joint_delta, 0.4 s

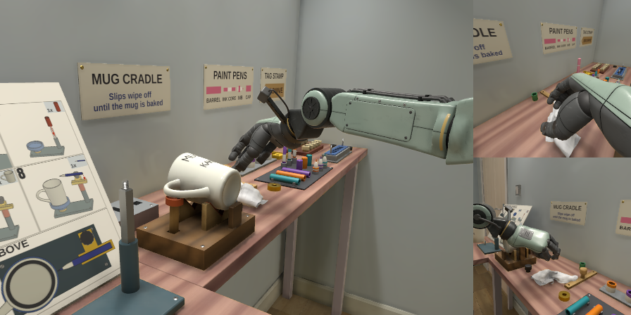R joints 64 8 84 1 -34 47, 402 -567 97, 61 -22 -76, -18 -97 14, 43, tips 20 24 149, 31 86 150, 8 86 150, -14 49 79. Torso joints 749. Base. Camera 513 215 299, -13 -96 -23, -99 13 3

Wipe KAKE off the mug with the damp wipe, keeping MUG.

R551518405780595220499t500502500i500500500m500501500r500500500 B500500500
